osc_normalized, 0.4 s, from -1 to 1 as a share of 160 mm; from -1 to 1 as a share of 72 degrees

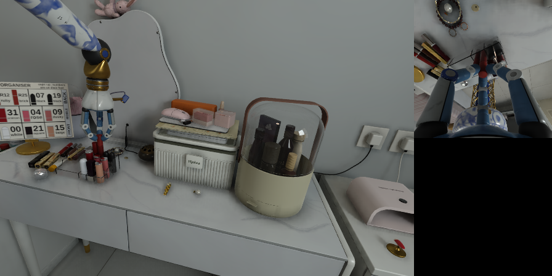R 530 96 129, -7 1 -100, -36 -93 2, 13, tips 0 -15 147, 12 7 147, -12 7 147. Base. Camera 337 -591 419, 65 66 -39, 74 -67 9

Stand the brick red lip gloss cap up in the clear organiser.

[-0.001, -0.003, -0.152, 0.000, 0.000, 0.000, 1.00, 0.000, 0.000, 0.000, 0.000, 0.000, 0.000, -0.007, 0.003, 0.000, 0.000, 0.000, 0.000]
